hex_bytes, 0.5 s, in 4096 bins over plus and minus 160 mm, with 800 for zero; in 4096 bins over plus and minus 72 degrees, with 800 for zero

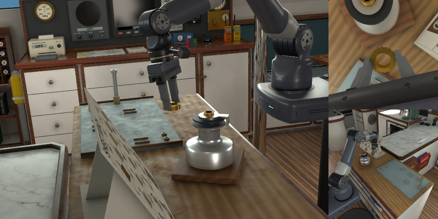R 1 331 1104, 15 99 -8, -43 0 -90, 45. Base. Camera 1368, -2 30 95, 100 6 0

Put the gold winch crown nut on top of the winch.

C9085C7E08AC807421AD6800800800
